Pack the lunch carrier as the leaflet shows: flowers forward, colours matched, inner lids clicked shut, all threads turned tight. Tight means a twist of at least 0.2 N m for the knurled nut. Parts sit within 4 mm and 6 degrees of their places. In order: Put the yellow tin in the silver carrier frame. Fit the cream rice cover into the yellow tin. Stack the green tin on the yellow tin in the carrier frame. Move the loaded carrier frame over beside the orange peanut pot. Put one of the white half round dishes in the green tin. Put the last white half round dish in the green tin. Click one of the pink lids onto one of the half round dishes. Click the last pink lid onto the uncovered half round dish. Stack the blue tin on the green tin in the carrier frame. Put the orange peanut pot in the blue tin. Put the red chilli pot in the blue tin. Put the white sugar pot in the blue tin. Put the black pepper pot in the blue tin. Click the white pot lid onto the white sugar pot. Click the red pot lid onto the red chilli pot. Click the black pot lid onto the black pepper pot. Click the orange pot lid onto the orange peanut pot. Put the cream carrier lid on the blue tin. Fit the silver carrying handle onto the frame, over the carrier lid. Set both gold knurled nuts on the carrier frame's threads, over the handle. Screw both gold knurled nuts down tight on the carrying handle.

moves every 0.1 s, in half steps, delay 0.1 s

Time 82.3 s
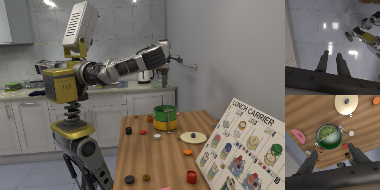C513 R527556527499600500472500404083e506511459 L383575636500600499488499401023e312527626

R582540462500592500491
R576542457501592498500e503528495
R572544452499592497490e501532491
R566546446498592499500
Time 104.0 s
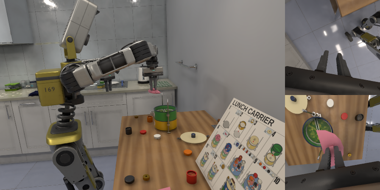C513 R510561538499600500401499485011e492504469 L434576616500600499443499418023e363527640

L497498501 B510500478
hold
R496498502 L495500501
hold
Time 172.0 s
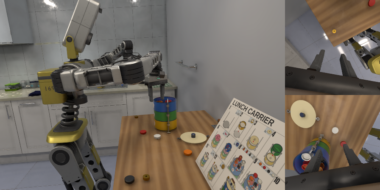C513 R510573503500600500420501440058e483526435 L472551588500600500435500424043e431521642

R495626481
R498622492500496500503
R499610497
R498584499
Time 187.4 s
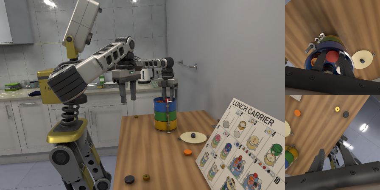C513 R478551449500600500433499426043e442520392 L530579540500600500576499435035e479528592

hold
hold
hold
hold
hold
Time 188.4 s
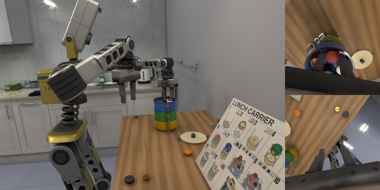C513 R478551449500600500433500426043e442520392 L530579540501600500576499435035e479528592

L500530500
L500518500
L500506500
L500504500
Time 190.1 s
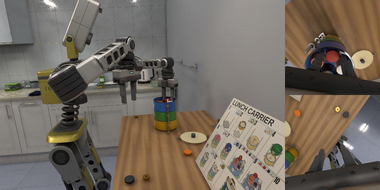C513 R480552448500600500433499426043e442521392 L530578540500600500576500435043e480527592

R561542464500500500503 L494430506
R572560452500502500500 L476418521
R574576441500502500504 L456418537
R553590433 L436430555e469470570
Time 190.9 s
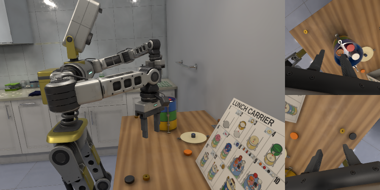C513 R497582426499600500431499427056e436529389 L511552556501600500576499435043e469515612

R422590455 L403492580e422512582
R422582466 L402498582e411512578
R431574476 L404504581
R453556484 L413508574
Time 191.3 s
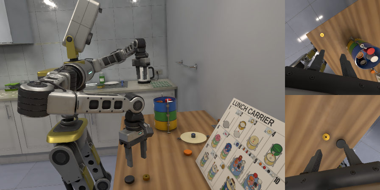C513 R482602416500600500431500428059e419529386 L490550573501600499576499435043e451516631

R479540492 L424508562502502501500
R495522497 L444506544
L465504528
L484504516
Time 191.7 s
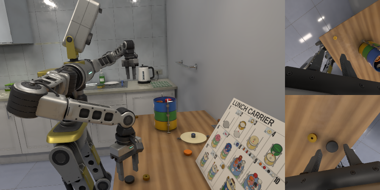C513 R476611414500600500431500428059e415529385 L473551587501600500575499434043e431520642

R500500500 L494502506
hold
hold
R502504501
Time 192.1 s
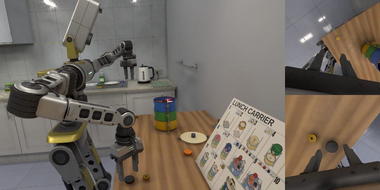C513 R476611414500600500431500428059e416529385 L472552589500600500575500434043e430521642

R502508501500502500500
R503516499
R502520501
R502518501
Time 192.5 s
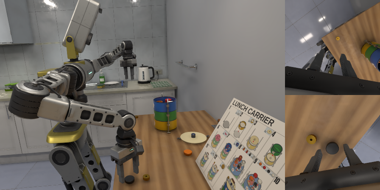C513 R476614414500600500430500428059e417529386 L472551589500600500575500434043e430521642

R500514500500500500488
R498508499
hold
R500500500
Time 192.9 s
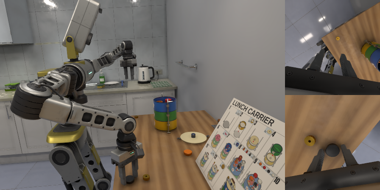C513 R476616414500600500430500428047e418530386 L472552589500600500575500434043e430521642

R500500500500500500478
hold
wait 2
R502498501
R502486504
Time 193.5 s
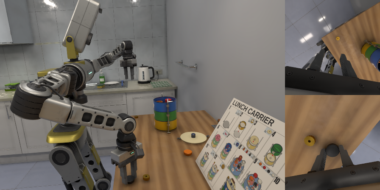C513 R476616414500600500430500428035e418530386 L472552589500600500575500434043e430521642

R505472512500502500500
R513454538500514500500
R524438565500526500500
R535432587499536502500
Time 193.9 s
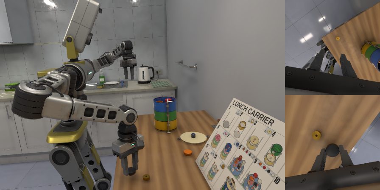C513 R478608420500600500425500434035e418529386 L472551588500600500575500434043e430521642

R537432603499542502500
R540434609500544500500e596502521
R541438612503546499500e606496536
R541440612502548501500e612490549
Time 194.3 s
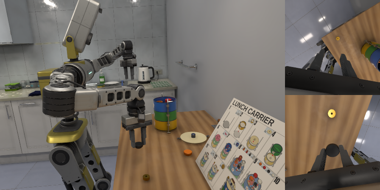C513 R488592445500600500407500464035e441531391 L472551588500600500575500434043e430521642

R542444615500548500500
R544446616500548500500
R543448617500548500500
R543448617501548498500
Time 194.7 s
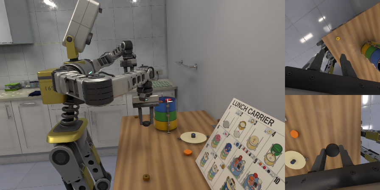C513 R497580471499600499400499499035e465528407 L472552588500600500575500434043e430521642

R543450617501548498500
R543456617501550498500e568470602
R543458620501550498500
R545462621501550498500
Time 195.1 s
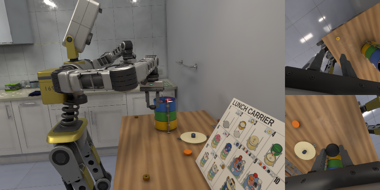C513 R505571493499600500405499531035e478524423 L472552588500600500575500434043e430521642

R545470621503548499500
R543484613501540498500
R538500598501528498500
R526526566501516498500
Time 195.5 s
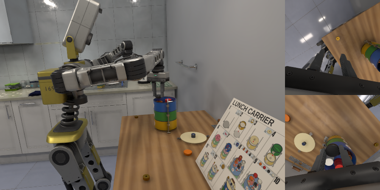C513 R515566521499600500421499561035e487519455 L472552589500600500575500434043e430521642

R515546534
R507548511
R503538502
R501522498
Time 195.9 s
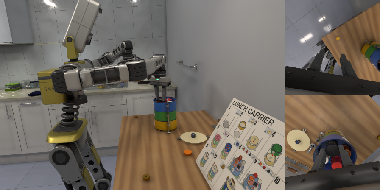C513 R517574526500600500423499563035e487523460 L472552588500600500575500434043e430521642

hold
hold
R500500500
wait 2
R501502498
R501506498
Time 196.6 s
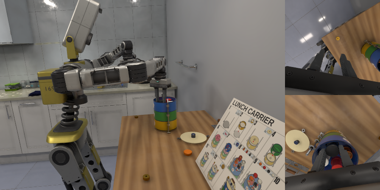C513 R517576525500600500423499563035e488524460 L472552589500600500575500434043e430521642

R500510500
R500510500
R500508500
R500508500
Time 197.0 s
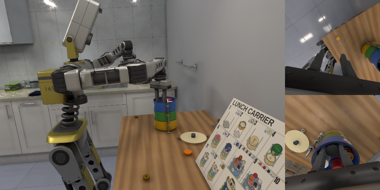C513 R517578525500600500423499563035e488525460 L472552589500600500575500434043e430521642

R500510500
R500510500
R500514500
R500500500
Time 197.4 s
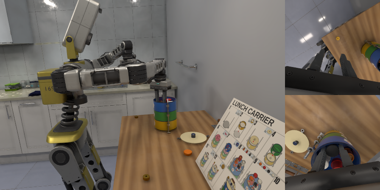C513 R518578525500600501423500563035e488525460 L472551588500600500575500434043e430521642

hold
hold
hold
hold
hold
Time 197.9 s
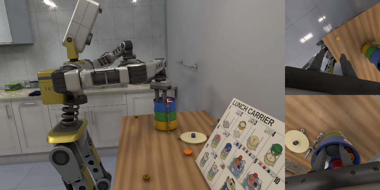C513 R518578525500600500423499563035e488525460 L472552589500600500575500434043e430521642

R500510500
R500520500
R500526500
R500532500
R500532500
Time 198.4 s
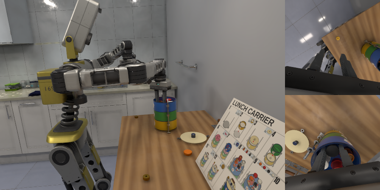C513 R517579525500600501423500563035e488526459 L472551588501600500575500434043e430521642

R500530500
R500518500
R500506500
R500504500
hold
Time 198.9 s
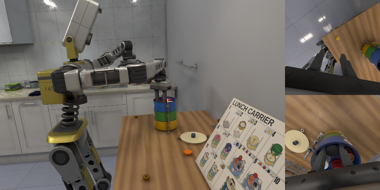C513 R518579525500600501423499563035e488526460 L472552589500600500575500434043e430521642

hold
R500504500
R500500500
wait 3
R500500500500500500510
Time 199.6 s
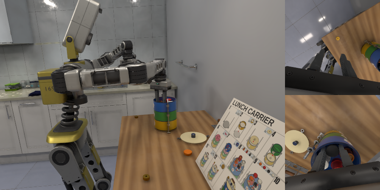C513 R518579525500600500423499563035e488525460 L472551589500600500575500434043e430521642

R500500500500500500508
hold
hold
hold
R500490500
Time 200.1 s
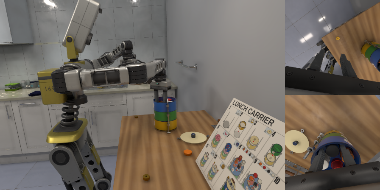C513 R518579525500600500423499563043e488525460 L472551589500600500575500434043e430521642

R500478500
R500454496
R503432490500498500500
R509436473500494500500
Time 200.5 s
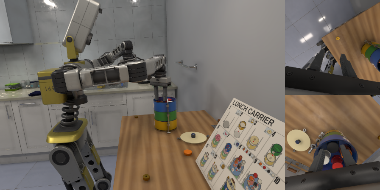C513 R518571525500600501423499563043e487523459 L472552589500600500575500434043e430521642

R516456449500490500505
R523488421500486500500
R530516397500482500503
R532542389499480502500
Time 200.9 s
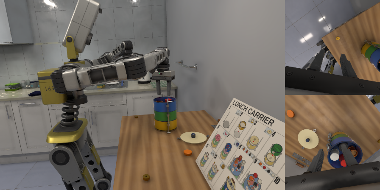C513 R523565508500600501416500555051e486520446 L472552589500600500575500434043e430521642

R532556389499478502503
R532564394500478500500
R531568395498480499503
R531574400498482499500
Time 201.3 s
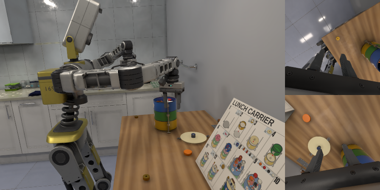C513 R529579485499600500409499540057e482527431 L472551588500600500575500434043e430521642

R530578402500482500500
R528584405500482500500
R527586409498482499503
R524584424498486499500
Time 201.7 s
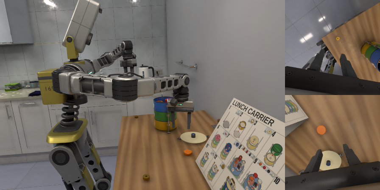C513 R536597464499600500404499528060e477535423 L472551588500600500575500434043e430521642

R519578439
R511562462500498500500
R506542482
R502522497
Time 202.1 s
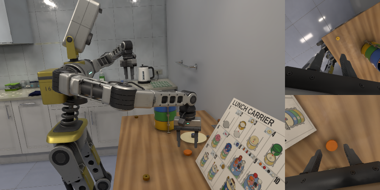C513 R538609455499600500403499524060e476540422 L472551588500600500575500434043e430521642

hold
hold
hold
R500502500501500498500
R502508501
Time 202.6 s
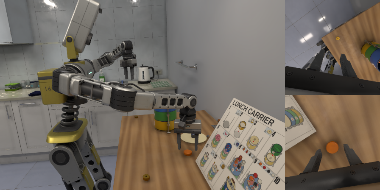C513 R538611455499600500403499524060e476541422 L472552589500600500575500434043e430521642

R502514501
R500518500
R500518500
R500514500500500500487
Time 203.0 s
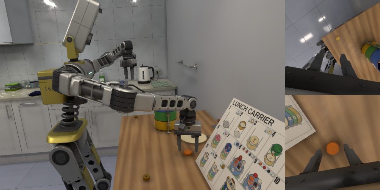C513 R538614455500600500403500524060e476543423 L472552589500600500575500434043e430521642

R500508500
R500504500
hold
R500500500500500500478
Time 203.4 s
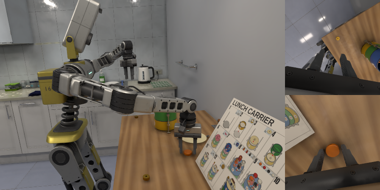C513 R539616455500600500403500524047e476543423 L472552589500600500575500434043e430521642

hold
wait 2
R500498500
R496486500
R490470497
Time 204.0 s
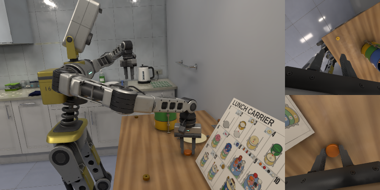C513 R538616455500600500403500524035e476543422 L472552589500600500575500434043e430521642

R471446490500496500500
R447426483500492500500
R431410476500488500500
R419402472501486503500
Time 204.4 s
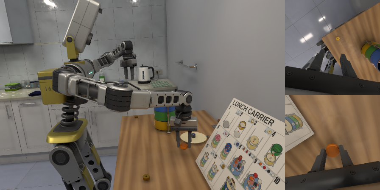C513 R532605453501600500402501521035e472538415 L472552589500600500575500434043e430521642

R413400470501486503500
R410402471501486503500
R410404471499486502500e434462450 Le500500500
R410406471499486502500
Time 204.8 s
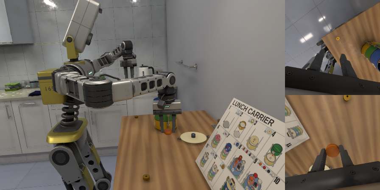C513 R514584447501600500401501511035e458530401 L472552589500600500575500434043e430521642

R418414473501486503500
R429426475500488504500
R450446482
R468466491
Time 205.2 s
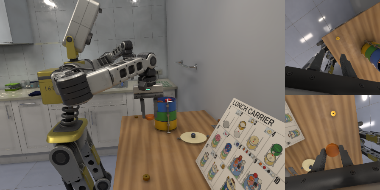C513 R497565441501600500400501501035e445524393 L472551588500600500575500434043e430521642

R484484495
R497496498500500500500
hold
hold
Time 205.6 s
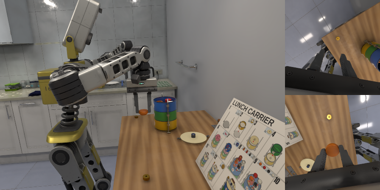C513 R492561440500600500400500501035e442524391 L472552589500600500575500434043e430521642

R500500500
B500500506
B500500515
B500500526
L499500502 B500500536
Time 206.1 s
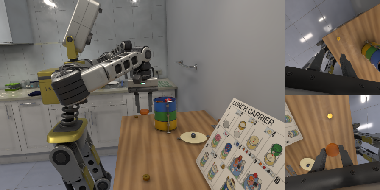C513 R494561441500600500400500498035e444524392 L471551590500600500576500435043e427521642

R502500501 B500500546
B500500555
R501500503 L499500502 B500500562
B500500568
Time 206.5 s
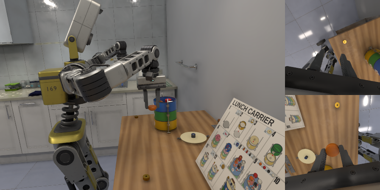C513 R504561458500600500402500483035e466524403 L458551601500600500586500448043e403521646

B500500573
B500500577
B500500578
B500500579
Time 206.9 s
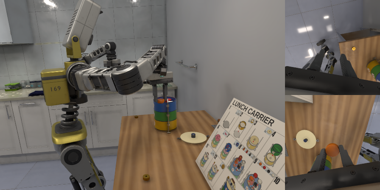C513 R514561480500600500407500464035e484523416 L440551611500600500594500466043e381521645

B500500578
B500500575
B500500571
B500500566
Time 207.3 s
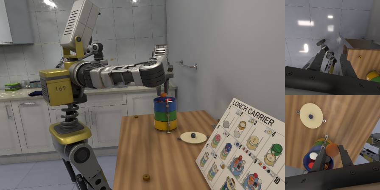C513 R519561508500600500418500443035e505523439 L416551618500600500599500489043e351521637

B500500559
B500500551
B500500542
R501500498 B500500532
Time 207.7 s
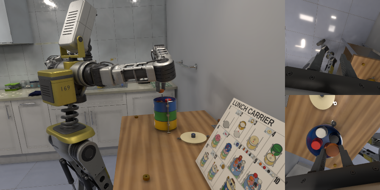C513 R518561532500600500431500428035e519523464 L395551619500600500600500509043e326521624

B500500521
L503500499 B500500511
R501500498
hold
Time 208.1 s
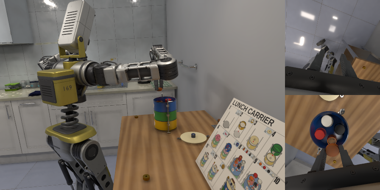C513 R517561538500600500435500424035e521524469 L390551619500600500599500514043e322521621

hold
hold
R500502500
R500512500
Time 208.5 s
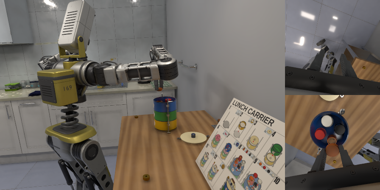C513 R517561538500600500435500424035e521524468 L390552619500600500599500514043e322521622

R499528502
R498548503
R498562503
R500554504
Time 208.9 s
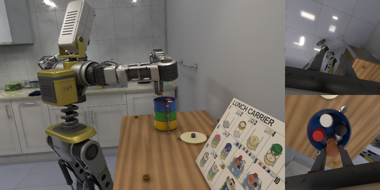C513 R516568539500600499435500424035e520525468 L390552619500600500599500514043e322521622

R501536503502498501500
R500516500
hold
R500500500
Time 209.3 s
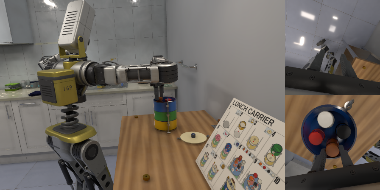C513 R516575539499600500436500424035e520527467 L390551619500600500599500514043e322521622

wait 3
R500502500
R500506500
R500510500
R500510500
